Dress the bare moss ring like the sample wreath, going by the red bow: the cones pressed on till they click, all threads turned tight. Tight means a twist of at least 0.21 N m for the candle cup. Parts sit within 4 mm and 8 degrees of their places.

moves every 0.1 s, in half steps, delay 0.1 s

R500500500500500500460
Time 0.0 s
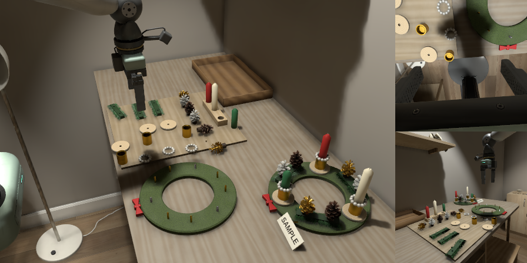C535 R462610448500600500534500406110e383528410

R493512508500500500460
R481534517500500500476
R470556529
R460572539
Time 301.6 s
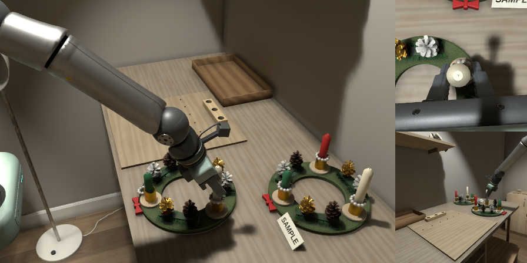C535 R514647404544588516535500406029e415543391

R447462484501500498540
R437460486500500500540
R423456490500500500515
R413458495
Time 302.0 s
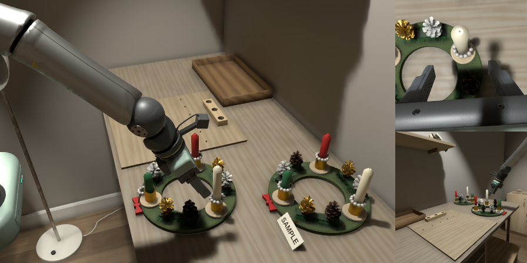C535 R501639401545588516534500406080e404536390

R409462500
R407464503
R405466507
R405466507
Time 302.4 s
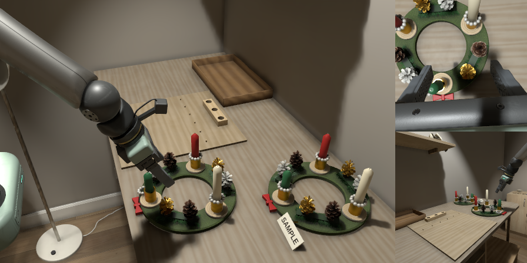C535 R481630401545588516534500406080e383527394

R406466505
R413468504
R433474502
R456482501
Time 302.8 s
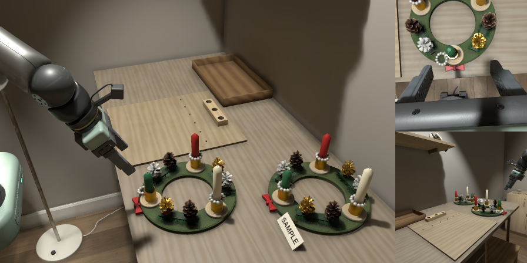C535 R461623402545588516534500406080e361524404

R478492502
hold
hold
hold
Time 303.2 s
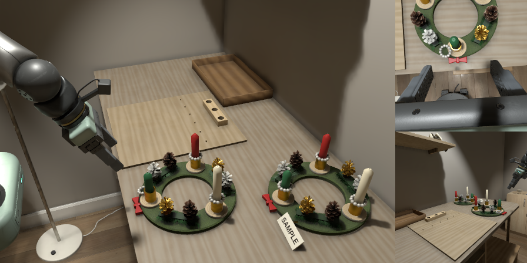C535 R457621403545588516535500406080e354524408

R504490514487486502473
R510482528475472504500
R511486534468462505500
R512496532464456507500
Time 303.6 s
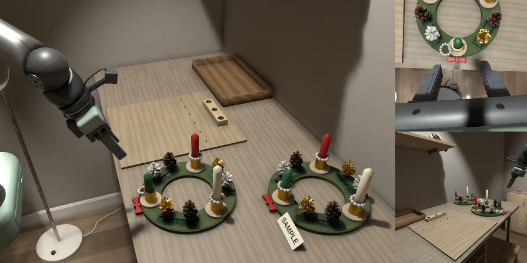C535 R458619407541591511548489413053e354524408

R510504531465452510500
R510512531464450512500
R510520528465450513500
R510530526466452516500
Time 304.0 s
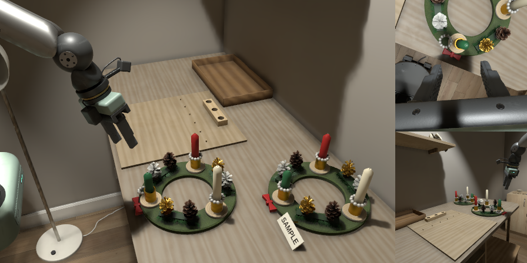C535 R460620413531595498577474442053e360524406

R510544526468452517500
R510558524471452518500
R509574521474456518500
R509590517478462515500
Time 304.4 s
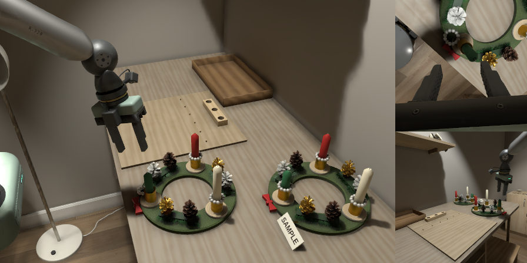C535 R463632419521597485595477480053e376526401

R507596508485474510500
R505590503492484507500
R502570501
R500548500499498502500e540520495
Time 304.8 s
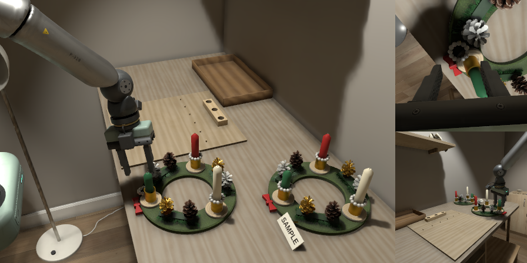C535 R464652421516596479599484500053e397532399

R501524498
R501506498
hold
hold
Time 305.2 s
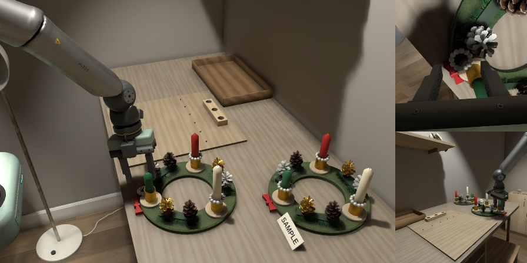C535 R464656421516596479599484500053e402535398

R502518497
R506534494
R506532494
R505522496
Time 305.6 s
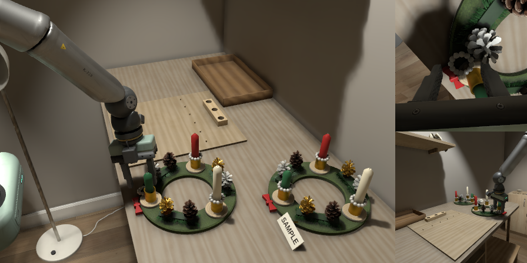C535 R465661420516596479599484500053e405536398

R503518495
R504516497
R501510498
hold
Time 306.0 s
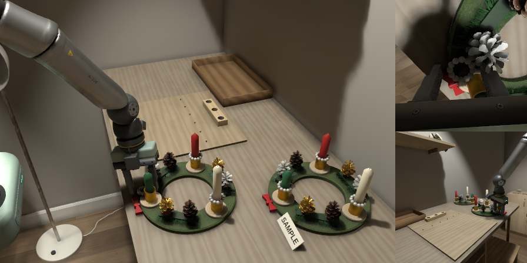C535 R466665419516596479599484500053e409538398

hold
R500498500501500498484
hold
R500500500
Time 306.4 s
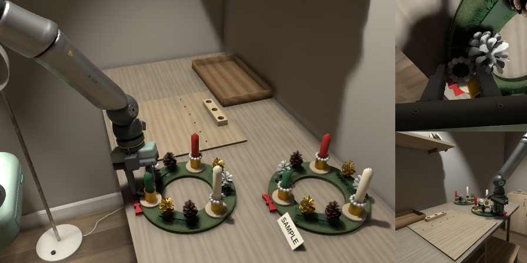C535 R466665419517596479599483500040e409538398

hold
R500500500500500500496
R500500500
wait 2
R498490503
R497480505
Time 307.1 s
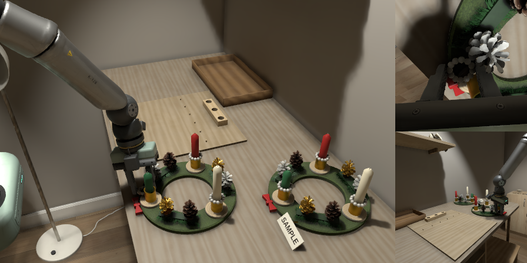C535 R466665419517596479599483500040e409538398

R494470506
R493462508
R492450510
R492442510503500504500
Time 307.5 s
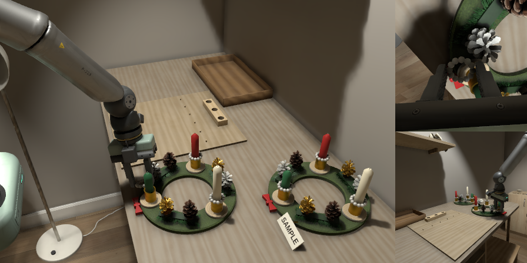C535 R465658420517596479599483500040e404535398

R494434506510500508500
R499430502515500510500
R507436492517500514500
R514452483519500515500
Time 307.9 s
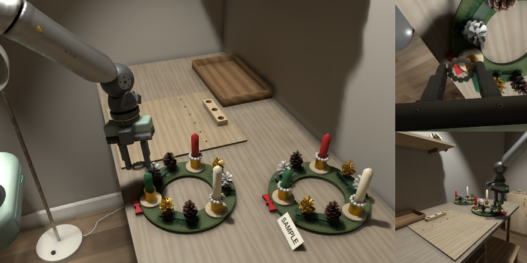C535 R464644421512598485599488499040e393531397

R524478470517500511500
R527500464513500510500
R526508466510500508500
R520508472507500504500
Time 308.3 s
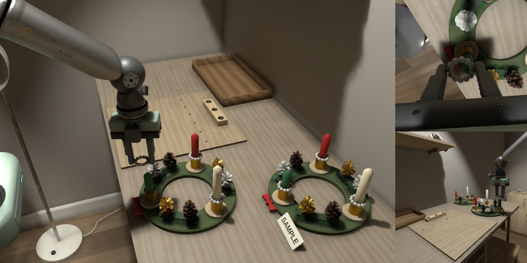C535 R468638416503600498600497498040e394532390

R511506483503500502500
hold
hold
hold
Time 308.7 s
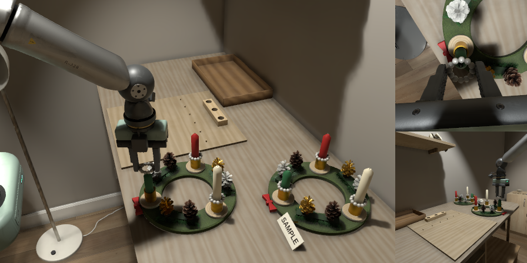C535 R471639412500600501600500498040e397533387

hold
R500508500e505504491
R498516499
R498522499
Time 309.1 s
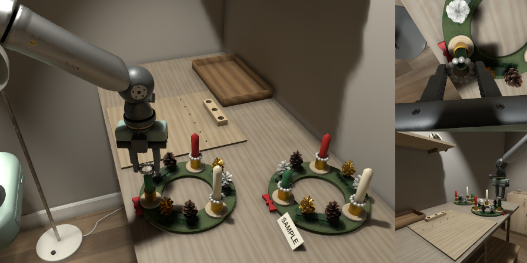C535 R471640412501600501600500498040e397534386

R499524502
R500526500
R500526500
R500526500
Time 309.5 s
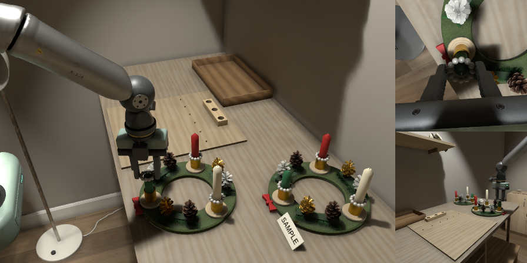C535 R470646412500600501600500498040e400535385

R500526500
R500526500
R500526500
R500526500
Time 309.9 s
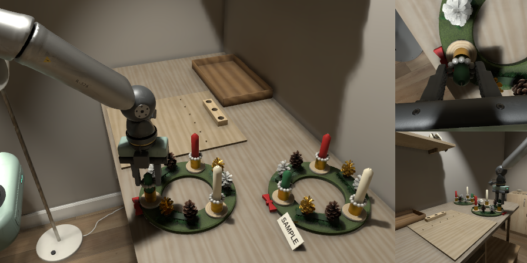C535 R471652412501600501600500498040e404537385

R500524500
R500514500
hold
hold
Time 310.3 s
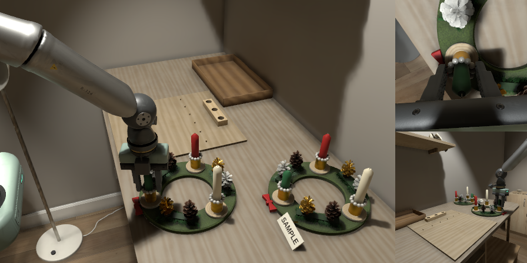C535 R471656412500600501600500498040e406539384

R500500500500500500516
hold
hold
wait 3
R500478500
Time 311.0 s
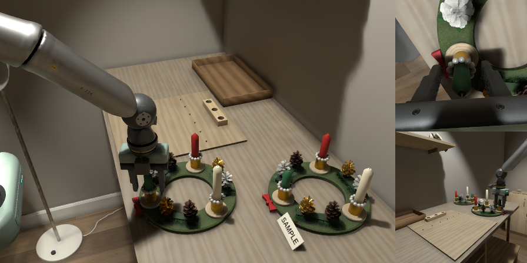C535 R471656412500600501600500498056e406539384

R500456500
R500442500
R500438500500500500524
R496434500
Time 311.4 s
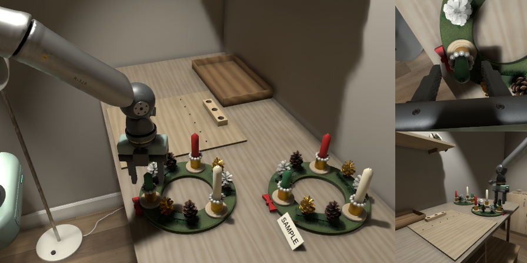C535 R471648412501600501600499498056e402536385

R483434497
R457440495
R434448491
R422454491
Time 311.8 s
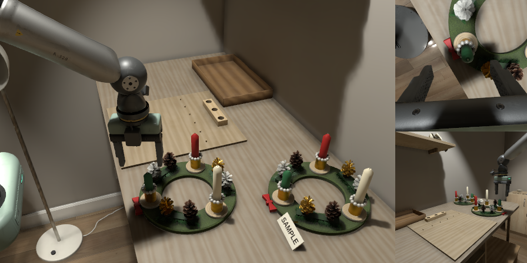C535 R466633411501600501600499498080e389530389

R427460491
R446468495
R468474496
R486484497
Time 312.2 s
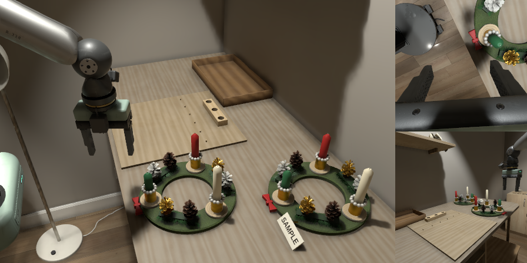C535 R451624410501600501600499498080e370525401

hold
hold
hold
hold
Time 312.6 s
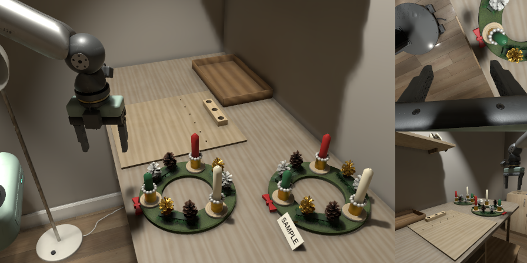C535 R449622409501600501600499498080e367525404

hold
hold
hold
hold
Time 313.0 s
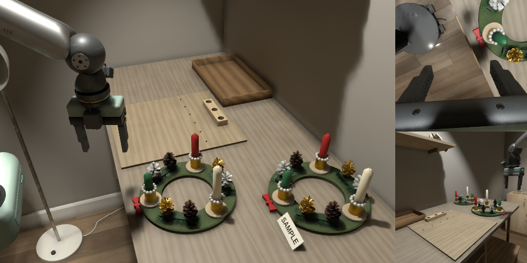C535 R449622409501600501600499498080e367525403

hold
hold
hold
hold
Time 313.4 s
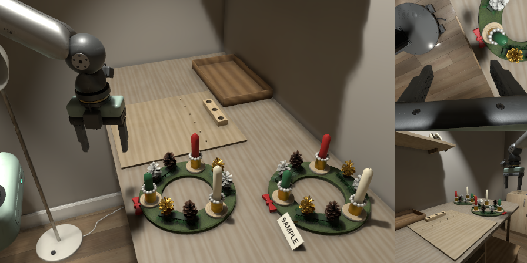C535 R449622409501600501600499498080e367525403

done
